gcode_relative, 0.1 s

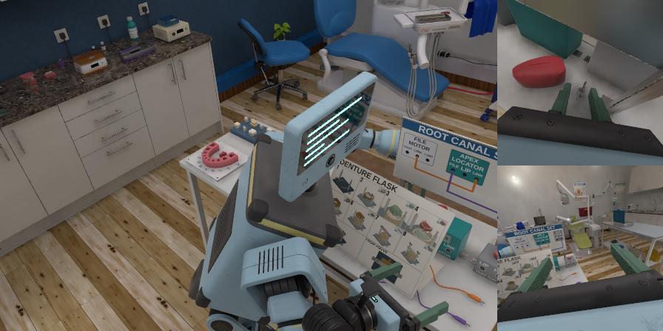R 326 -369 1274, 87 48 -7, 48 -86 13, 110. L 549 302 878, -29 -78 -55, -94 35 -1, 34. Base. Camera 93 -865 1969, -11 79 -61, 99 7 -9

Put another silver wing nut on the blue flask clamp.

T2 G91 G1 X-1.9 Y-2.7 Z-2.3 A0.0 B-0.1 C-0.8 S33.8
